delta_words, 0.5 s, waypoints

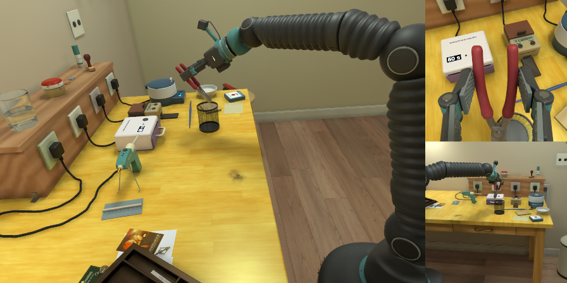R -98 281 877, -84 49 22, 26 2 96, 48. Camera 489, -4 52 85, 100 8 0

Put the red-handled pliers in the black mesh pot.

R right 17 up 12 away 19 tipaway 6 ccw 2 tipleft 17 close 10
